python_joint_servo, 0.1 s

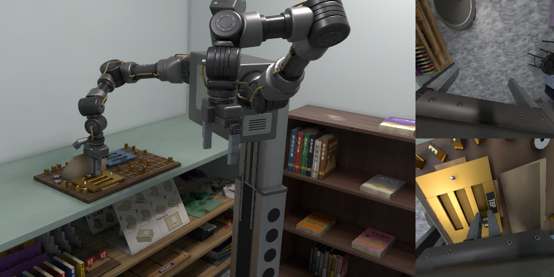R joints 81 52 -109 104 -67 -14 -62, 456 -382 54, 2 -5 -100, 40 -92 5, 14. L joints -9 129 13 113 -74 36 126, 383 505 420, 0 0 -100, 0 100 0, 110. Torso joints 841. Base. Camera 888 1362 762, -46 -84 -30, -88 47 4
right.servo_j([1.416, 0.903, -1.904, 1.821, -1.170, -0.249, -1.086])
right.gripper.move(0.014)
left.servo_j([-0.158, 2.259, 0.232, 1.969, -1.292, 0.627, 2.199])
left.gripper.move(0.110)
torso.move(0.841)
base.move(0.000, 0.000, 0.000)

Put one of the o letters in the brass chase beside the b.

right.servo_j([1.414, 0.903, -1.905, 1.819, -1.168, -0.250, -1.087])
right.gripper.move(0.025)
left.servo_j([-0.159, 2.260, 0.233, 1.969, -1.292, 0.627, 2.200])
